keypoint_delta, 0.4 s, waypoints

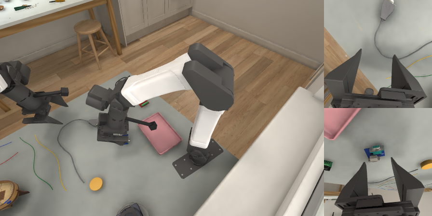R -155 604 339, -37 93 -5, 16 1 -99, 60. L -389 561 415, 18 97 15, -1 16 -99, 75. Camera 639, 0 78 62, 100 0 0

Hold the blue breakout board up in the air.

R504522501498499500496498500 L500500500500500500500500500
